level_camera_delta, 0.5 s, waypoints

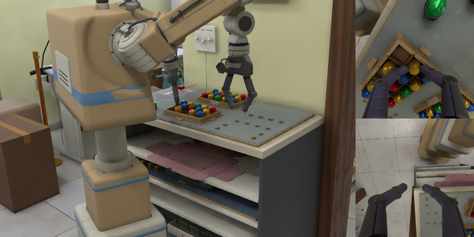R 160 367 1168, 0 100 0, -66 0 75, 30, tips 0 -24 146, 0 23 146. L -22 502 1666, 14 99 0, -2 0 100, 23, tips 0 19 146, 0 -20 146. Base. Camera 550, -1 32 95, 100 4 0

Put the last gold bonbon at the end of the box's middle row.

R500500500500500500501t500501500i500500500 L500500500500500500503t500502500i500498500 B500500500
